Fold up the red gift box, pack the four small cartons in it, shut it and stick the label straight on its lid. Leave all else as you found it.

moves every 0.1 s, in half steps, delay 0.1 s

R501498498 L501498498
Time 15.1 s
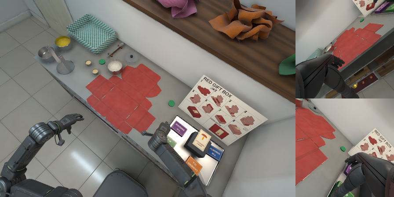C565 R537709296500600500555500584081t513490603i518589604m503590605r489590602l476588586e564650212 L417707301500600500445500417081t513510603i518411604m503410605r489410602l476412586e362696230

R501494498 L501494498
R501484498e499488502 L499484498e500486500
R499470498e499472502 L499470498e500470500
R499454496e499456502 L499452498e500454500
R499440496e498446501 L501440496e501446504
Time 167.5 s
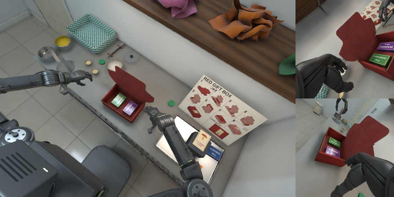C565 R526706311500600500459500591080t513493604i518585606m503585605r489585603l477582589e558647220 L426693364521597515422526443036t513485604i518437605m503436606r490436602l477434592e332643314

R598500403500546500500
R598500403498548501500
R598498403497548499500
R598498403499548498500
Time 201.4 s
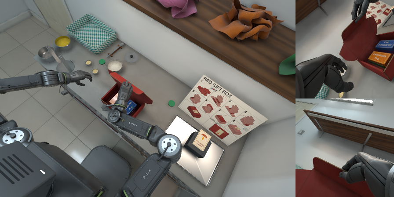C565 R484676352505550587529416546000t515536604i518545606m505545604r490545602l477543593e535650265 L426693364521596516422526443036t513485604i518437605m503436606r490436602l477434592e332644314

R498548494538502477500e487614487
R500540493531500482500e487590487 L501498497
R501530494519500489500e491558490
Ri498477487r501493497l501495498
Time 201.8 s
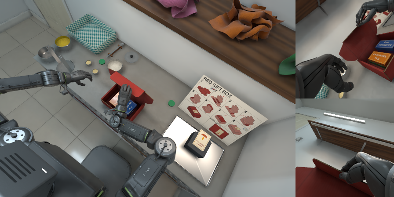C565 R483681351511531594518406529000t514534604i518544606m505545604r490545603l477544593e534664263 L426693364521596516422526443036t513485604i518437605m503436606r490436602l477434592e332643314

hold
hold
hold
R500516493t503522490i499488495m499495498r500497499l500497499
R497524488t501500500i500499500m500499500r500499500l500500501e496530491
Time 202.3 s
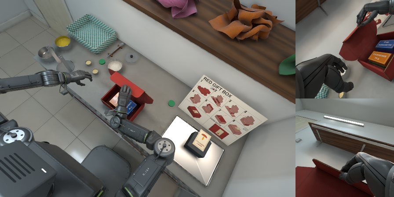C565 R483681351511530595517405527000t514534604i518543606m505545604r490545603l477544593e533665263 L426693364521596516422526443036t513485604i518437605m503436606r490436602l477434592e332643314

R497536488496500505500t500499500i500501500m500501500r500501500l500501500e494546484
R499544496494500506500t500499500i500502500m501501500r500501500l501500499e493558478
R503546501491500508500t500500499i500502499m500502499r500501499l500501499e493554478
R505546504486500512500t501501499i500506501m500502499r500500499l501500498e493552476
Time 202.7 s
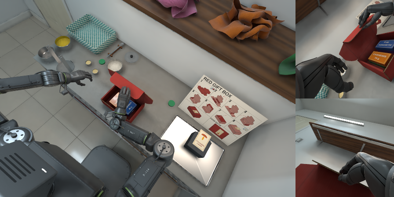C565 R482687350511531594519406529007t512526606i518543606m506548605r489552604l478546594e533673260 L426693364521597516422526443036t513485604i518437605m503436606r490436602l477434592e332643314

R507544507483500514500t501498498i500512499m500509499r501505499l499511497e494544477
R508540509480500513500t502493498i500516500m499513500r501508498l499518496e495536482 L501498502
R508532509482500512500t501488498i500517499m499516500r501509497l498522496e496526486 L508486516500494500500
R506522506485500510500t500490500m498509501r500505497l499512499e497522488 L516474535500488500500
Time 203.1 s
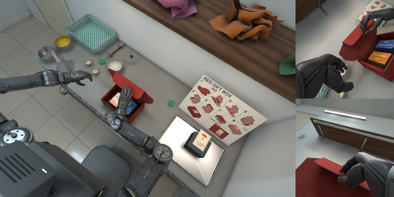C565 R483693351508541591525411538026t513520604i518557606m505560605r490568603l477563591e532679257 L426693365521597516422526443036t513485604i518437605m503436606r490436602l477434592e332644314

R499506496t499495501m499503501r500498497l500503501e497524485 L522464548500484500500
R492490484493500504500m499499501r499495498e498528479 L524462554500482500500
R485474474493500504500r499494499l500498501e499528477 L525464555502482496500
R480462467492500506500m499497500r499495500e497528478 L525470555506482494500
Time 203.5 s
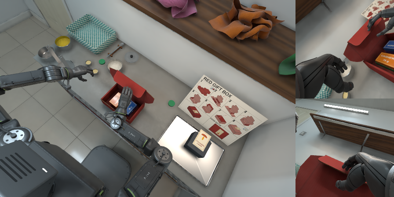C565 R482693350507545589527413541037t513515605i518564606m504566606r490568600l477567592e532683254 L430688373520597517427526437036t513485604i518437605m503436606r490436602l477434592e336646320

R476454461488500508500r500495500e493532478 L525484548509484489500
R482450455487502509500m499497500r500495500e489538473 L524498539512486485500
R516452441480508506500m500498499r500496501e499544452 L519512528515488483500
R556458426477514501500e511544430 L515522519517490482500
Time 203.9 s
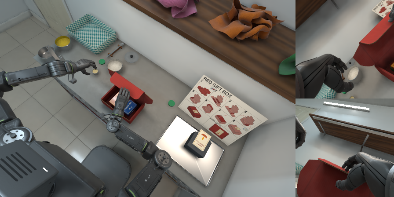C565 R479685344505551586531417547036t513515605i518564606m503563606r490563601l477566592e531689249 L434686381524594523435533432036t513485604i518437605m503436606r490436602l477434592e340649323

R588462416474518498500m500501500e518540416 L515528512517492482500
R603466414474520498500r500500501e516536412 L516530509515496480500
R612480422476520497500m500501500r500501501e512536410 L514530507515496480500
R616500436478520496500r500502500e506536409 L513532508515496480500
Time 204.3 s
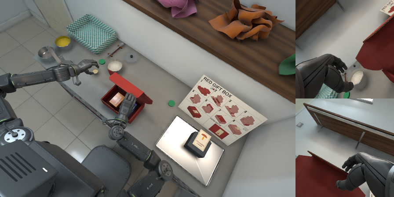C565 R493679330513563577536425555036t513515605i518564606m503563605r489562602l477566592e534695235 L437690384533589532443546432036t513485604i518437605m503436606r490436602l477434592e341651324

R619530461482516495500r500502500e506528409 L513532508515496480500
R619556483488514493500 L513532508515496480500
R616576501493510493500 L514532507515496480500
R613584511496508493500 L514532510518494481500
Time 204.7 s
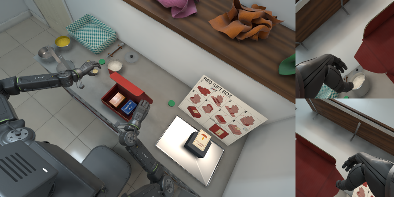C565 R515686324522569569539429559036t513515605i518564606m503563605r489564602l477566592e536698220 L439696387543580542451559436036t513485604i518437605m503436606r490436602l477434592e342656324

R611588515497508495500 L514532510518494481500
R604584515497508495500 L513530508517496482500
R573560509 L509520503510498486500
R540532502
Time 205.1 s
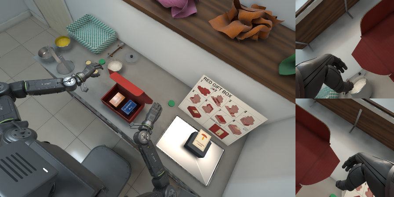C565 R531699327527570566539429559036t513515605i518564606m503563605r489564602l477566592e537697213 L441701389549572549459569440036t513485604i518437605m503436606r490436602l477434592e345664324

hold
L499500498502500499500
hold
hold
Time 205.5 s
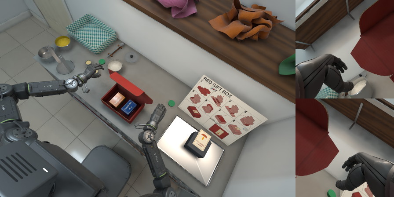C565 R534702327527570566539429559036t513515605i518564606m503563605r489564602l477566592e537697213 L442702389551570550461571441036t513485604i518437605m503436606r490436602l477434592e345665324

L501498497
R492500503500502500500 L511500498
R480506513500504500500e488510525 L526504499500504500500
R471512522500506500500 L540510502500506500500
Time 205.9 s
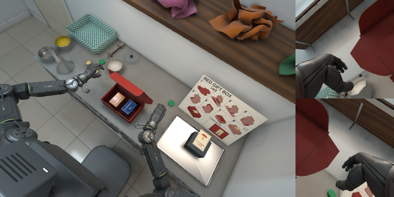C565 R532702328528570566540429558036t513515605i518564606m503563605r489564602l477566592e537698214 L444702389551570550460571442036t513485604i518437605m503436606r490436602l477434592e346666325

R466514525500508500500 L547514502500508500500
R468512521 L543512500
R474506515500504500500 L534506494500504500500
R481504508 L520502491
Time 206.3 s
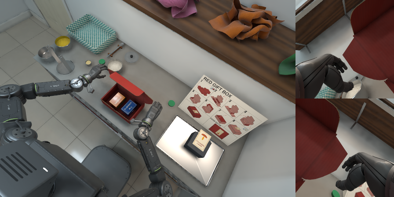C565 R528704332530570564542429557036t513515605i518564606m503563605r489564602l477566592e532701220 L451704389553570548458571443036t513485604i518437605m503436606r490436602l477434592e351670327

R487500502 L511498488
R485500496 L502498482
R481500486 L494498477
R477500480 L488500472
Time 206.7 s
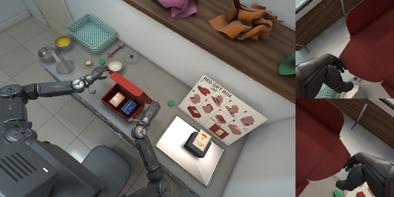C565 R526704332531570564542429557036t513515605i517564606m503563605r489564602l477566592e531702221 L452704387553570548458571443036t513485604i518437605m503436606r490436602l477434592e351670327

R473500477i501499499 L488500467
R472500480 L491500465
R469500482 L494500463501502502500
R466498485e492506503 L499500460
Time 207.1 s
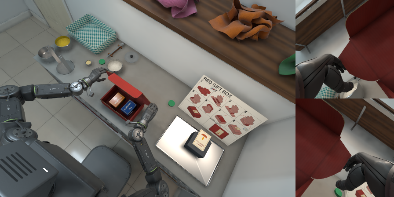C565 R522705329531570564543429556035t513515605i516563605m503563605r489564602l477566592e529704219 L449704383553570548459571443036t513485604i516436605m503436606r490436602l477434592e348669325

R462498490 L503500457i502501501
R459498494 L508500458
R460498498i502500501 L514500459
R459490503501496502500i502500501 L516490460498506497500i502501500
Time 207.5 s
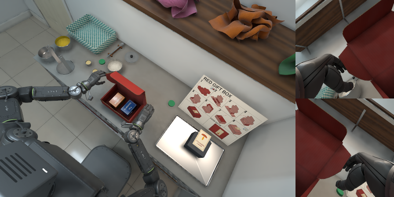C565 R515704327531570565543429556035t513515605i517563605m503563605r489564602l477566592e527706220 L450704376553570548458571443036t513485604i517436606m503436606r490436602l477434592e347669324

R458476506506488508500 L521476459493514490500
R461470510510480515500 L523470463490520485500i502501500
R469476511515476519500 L523476470488524482500
R476488511515474519500 L523486477487524480500i501500500e500500500
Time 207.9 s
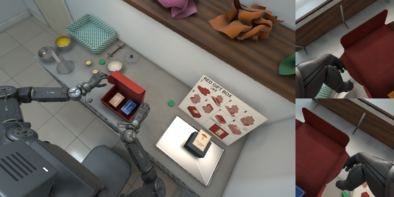C565 R509701329520569570542429557035t513515605i518562606m503563605r489564602l477566592e526706221 L454701370562568539458571443035t513485604i518438606m503436606r490436602l477434592e346668324

R482496512515476519500 L521496481485524481500
R485498510513480515500i501502500 L515498487488520486500i500498500
L509500492
Ri500503500 Li500497500
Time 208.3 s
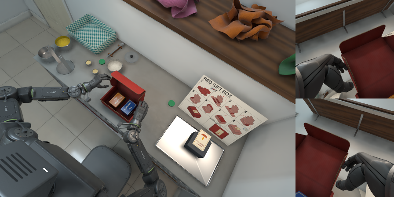C565 R505700332505564577542429557035t513515605i518562605m503563605r489564602l477566592e527706219 L457700368572564526458571443035t513485604i518439605m503436606r490436602l477434592e346669324

hold
Li500497500
hold
R503500498499502498500t500498500i500504500m500503500r500502500l500502500 L499498498503498501500i500498500
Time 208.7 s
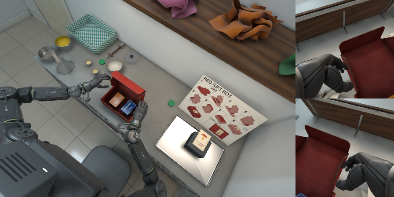C565 R505700332505564577542429556036t513515605i518564605m503563605r489564602l477566592e527706219 L457700368572564526458571443036t513485604i518437605m503436606r490436602l477434592e346669324

R514500488494508492500t500497500i500505500m500504501r500503500l500503500e509494503 L487498509507490507500
R528500481488516486500i500505500r500503500e511492502 L473498521512482514500
R542498484486520483500i501504500m500502500e513490505 L470498535512478518500
R552496491487520485500e514486507 L476496543511480517500
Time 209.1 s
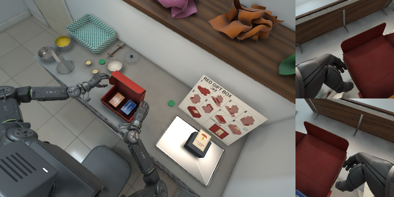C565 R509700329514567573542429557042t512513605i518568605m503567606r489567602l477568592e529705219 L453700371566567535458571443036t513485604i518436605m503436606r490436602l477434592e345667324

R563486489486512493500 L484492537508486512500
R566474487482502505500 L490486524
R555470492474492515500i499498500 L494486509i500501500
R537470504470488523500
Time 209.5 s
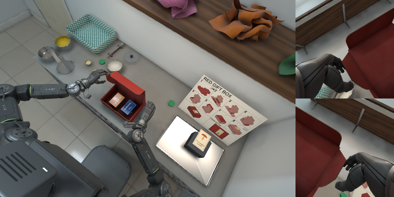C565 R520698328516574565544436563043t512512605i518569605m503567605r489567602l477569592e535699218 L451699377560569541458571443036t513485604i518436605m503436606r490436602l477434592e345665325

R522474514466486525500 L499494498
R515474522465486526500i500499500
R515476522463486527500i500499500
R515476522463486527500
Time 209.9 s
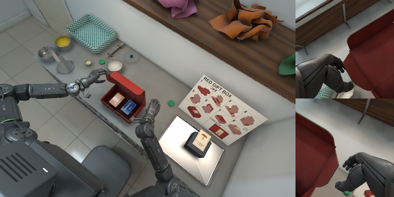C565 R522694331500587549546457577042t512512605i518567605m503567605r489567602l477569592e542690225 L451698377560569541458571443036t513485604i518436605m503436606r490436602l477434592e345665325

R513476520464486529500e525442548
R513476523466484528500
R510478525466484528500
R503482529466486525500e507446560
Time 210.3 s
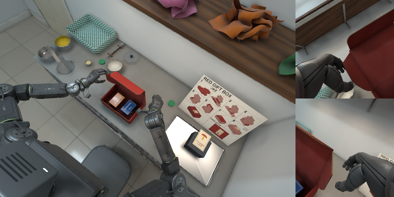C565 R524691335479594527544484589042t512512605i518567605m503567605r489567602l477569592e545681233 L451698377560569541458571443036t513485604i518436605m503436606r490436602l477434592e345665325

R482494538475490520500e498454562
R467504544e487472559
R467508534e485490542
R481506518
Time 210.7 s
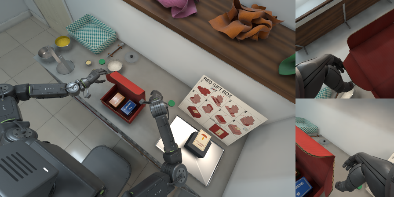C565 R520691342472595517541495591042t512512605i518567605m503567605r489567602l477569592e544675243 L451698377560569541458571443036t513485604i518436605m503436606r490436602l477434592e345665325

hold
hold
hold
hold
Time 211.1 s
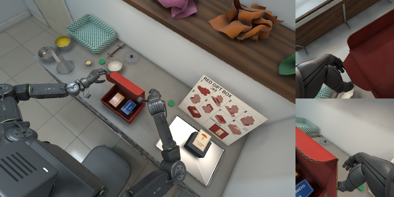C565 R519692342473595518541495591042t512512605i518567605m503567605r489567602l477569592e544675244 L451698377560569541458571443036t513485604i518436605m503436606r490436602l477434592e345665325

R492498498497500502500 L505498487498504497500
R482498498493500504500e501486512 L513498477497506495500
R472498502e501478516 L521498467496508493500
R467498505e500480517 L525500466496508493500
R465498509e495486521 L528500469496508493500i500501500
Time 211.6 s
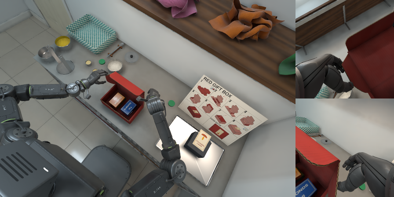C565 R516692342471594515542498591042t511512605i518567605m503567605r489567602l477569592e544672246 L453698373563568538458571443036t513485604i518436605m503436606r490436602l477434592e346666325

R466498506t502500499e495488518 L527500472496508493500
R469500497507500496500e504488502 L515502476
R474502483513500491500t504500499e509498484 L502506477
R477504472520500487500t504500500e511510473 L493508478500502500500
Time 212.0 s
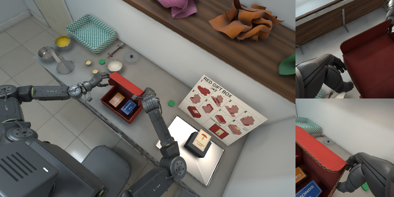C565 R511692343472595516542496591042t510512604i518567605m503567605r489567602l477569592e544671246 L457699369567566534458571443035t513485604i517437605m503436606r490436602l477434592e347668325

R477506470522500485500t505500500e509518470 L488510479
R478508471522500485500t505499501 L488512479i501500500
R480510475522500485500t505499501 L488516479
R480512475522500485500 L489518481
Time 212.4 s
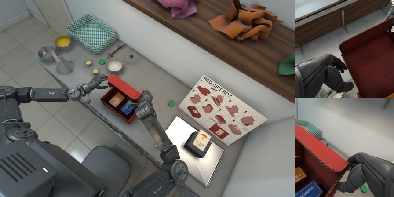C565 R508693339480594528540482590042t512513604i518567605m503567605r489567602l477569592e545674241 L455700366567566533458571443036t513485604i517437605m503436606r490436602l477434592e345668323

R482512476522500485500 L488518482i501500500
R483516475522500485500 L488518482
R484516477520500484500 L488518482
R484516477520500484500e489540473 L488518482
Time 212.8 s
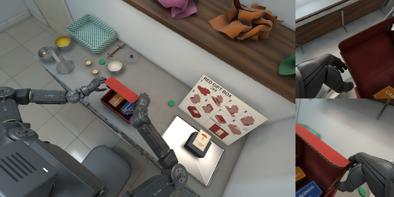C565 R505695335489591541538466586042t514512604i518567605m503567605r489567602l477569592e545679237 L453704363567566533458571443036t513485604i518436605m503436606r490436602l477434592e343668322

R484516477520500484500t502499500 L489518483i501502500
R485520478522500485500 L492518484497502502500
R487520480523500484500 L492518484492500506500
R487522480523500484500i500498500 L492518484488500508500
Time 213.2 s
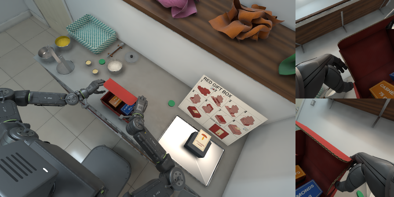C565 R503697333496587550534454582043t514512604i518568605m503567605r489567602l477569592e543685232 L451707361567567533458570443036t513485604i518436605m503436606r490436602l477434592e342668321

R487522480520500484500 L491516487489500509500
R488524482520500484500t501499501 L489512488
R489524483520500484500i500497500 L486508490i500501500
R489526483520500484500t501500501 L486504490
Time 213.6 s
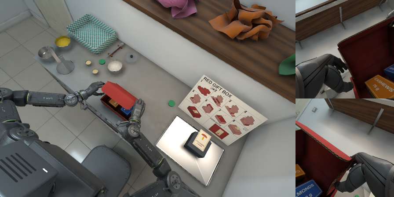C565 R501700330504580560529441576044t514511605i518568605m503567605r489567602l477569592e541690228 L449709359564571529455565439035t513485604i518437605m503436606r490436602l477434592e341666321

R489526483522500485500t500501500i500498500r500499500l500499500 L483500492498500501500
R492528484523502484500t500508499i500496500m500498500r500495500l500495500 L476494497
R494528487523502484500t500514497i500493499m500496499 L467488505
R494530487522502483500t501517497i500491499m500495499e480526477 L461484510i500499500
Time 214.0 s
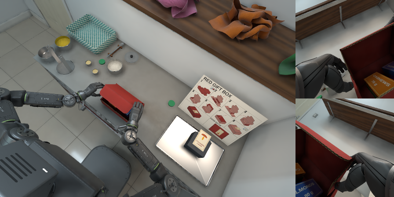C565 R499704328511570571523429566039t512515604i518566605m503565605r489563602l477565592e537696223 L445709358563572528454564438035t513485604i518438605m503436606r490436602l477434592e339663319

R492528488520500484500t501510498i500495499m500498499 L460482512
R494522492514500488500t502505500i500494500m500498500r500496500l500496500 L471486507
Rt502500501i500496500 L483492504
Rt501498501m500499501
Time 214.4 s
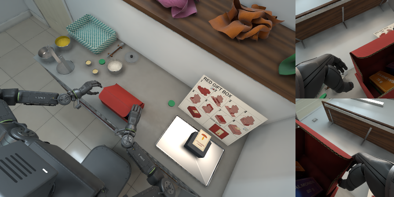C565 R498707327516562577518422559030t511521603i518565605m503563604r489560602l477562592e535699220 L440707360563572528454564438035t513485604i518437605m503436606r490436602l477434592e336657318

Rt501497501i500497500m500500501
Rt501497500i500498500
Rt501497500m500501500
Rt502497500i500499500 L505474504502502506500t500506500i500494500m500495500r500495500l500495500
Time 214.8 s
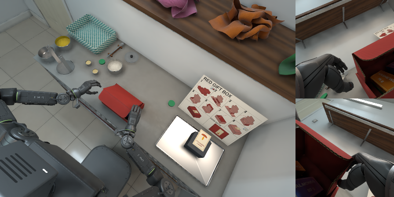C565 R498707327516561577517421559032t511519604i518565605m503563605r489558602l477560592e535699220 L440707360563572528454564438035t513485604i518437605m503436606r490436602l477434592e336657318

L515432512506504516500t500508500i500491500m500492500r500492500l500493500
Rt502497501 L528394513507508524500
L541378504506514530500
L553396479504520531500l501499500
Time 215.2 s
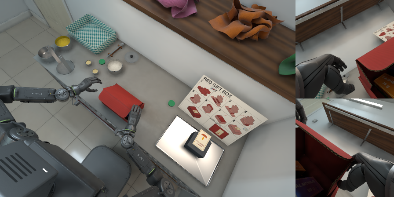C565 R498707327516561577517421559035t511517604i518565605m503563605r489558602l477560592e535699220 L442696362557577529447561441050t513492604i518429605m503429606r490429602l476427592e336652319

L567434450500524529500
L575472425496526527500
Rt502499500 L578496416495526525500
L579504413494526523500
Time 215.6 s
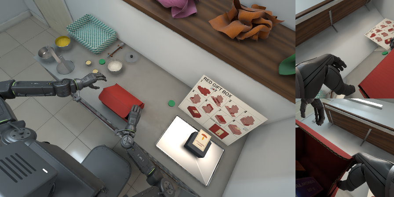C565 R498707327516561577517421559035t511516605i518565605m503563605r489558602l477560592e535699220 L455686353546586521429550450052t513493604i518428605m503428606r490428602l477427592e343657325

L579506413493526522500e582542553
L579506413493526522500
L578506411493526522500
L565514428495522518500
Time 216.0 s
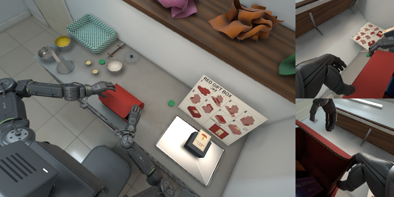C565 R498707327516561577517421559035t511516604i518565605m503563605r489558602l477560592e535699220 L466687340538592513418540458052t513493604i518428605m503428606r490428602l477427592e358664334

L541526458
L520540484
L507548500
L504548507
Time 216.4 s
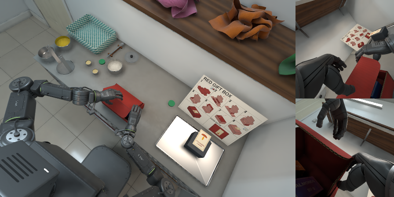C565 R499708327516562577518421559036t511516604i518565605m503563605r489558602l477560592e535699220 L473693333533594508413533464052t513493604i518428605m503428606r490428602l477427592e365668336

L508544512500500500500
Rt502500500i500498500m500499500r500499500l500499500 L510538515
Rt502498500i500502500m500503500r500509500l500509500 L514532517
L516526520
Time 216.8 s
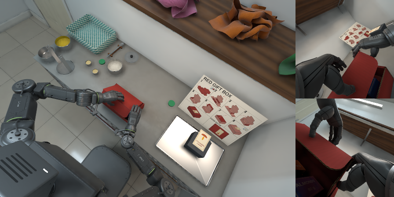C565 R499708327516562577517421559036t511515604i518564605m503563605r489558602l477560592e535699220 L474699335533594508413533464052t513493604i518428605m503428606r490428602l477427592e366671335

L518522524
Rt503498500 L515516522
L510510515t498498500
R499498498
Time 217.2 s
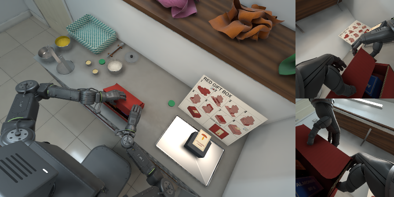C565 R499708327516562577517421559041t511513604i518566605m503566605r489567602l477569592e535699220 L477702338532594508413533464054t514495604i518428605m503428606r490428602l477427592e368673335

Rt503499500 Lt498496501
Rt503499500
Rt504499501 Lt499495501
Lt499495500
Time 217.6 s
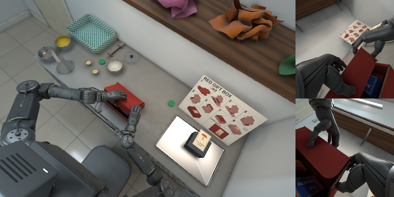C565 R499708327517562577517421559042t512511604i518566605m503566605r489567602l477569592e535699220 L477703339532594508413533464054t512495605i518428605m503428606r490428602l477427592e368673335

L500502500502500499500
L497510495508500494500t499495500
R502498499t503500500 L492520488515500487500t500495500
R508492494 L490528485519500482500
